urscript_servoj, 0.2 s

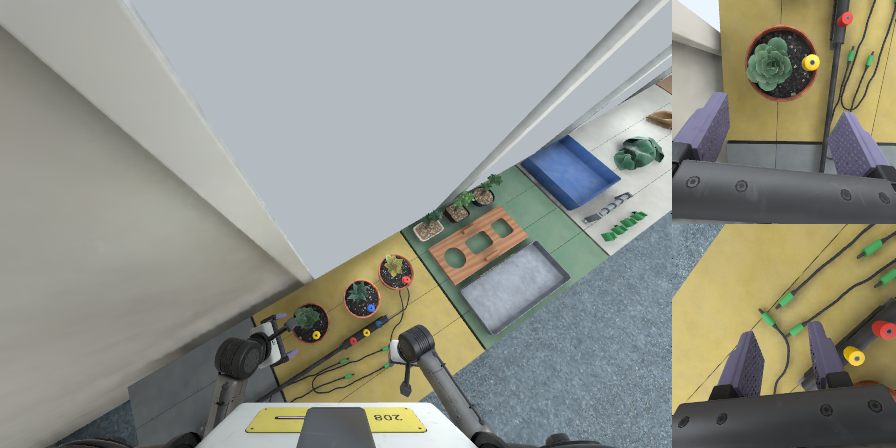R joints -34 21 -20 111 21 -92 32, 63 -210 160, -42 8 -90, 13 99 3, 44. L joints -45 4 -6 137 20 -79 118, 152 150 293, 17 -38 -91, -92 -39 -1, 94. Torso joints 719. Base. Head 0 69. Camera 216 0 1022, 36 0 -93, 0 -100 0
servoj([-0.5904, 0.3661, -0.3562, 1.9324, 0.3597, -1.6128, 0.5528]) # right
rq_move(136) # right
servoj([-0.7826, 0.0769, -0.1096, 2.3899, 0.3483, -1.3794, 2.0682]) # left
rq_move(0) # left
set_torso([0.719])
set_base([0.000, 0.000, 0.0000])
set_head([-0.0015, 1.1987])

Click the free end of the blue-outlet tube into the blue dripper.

servoj([-0.5399, 0.3612, -0.3318, 1.8411, 0.4730, -1.7335, 0.5345]) # right
set_base([0.000, 0.000, 0.0001])
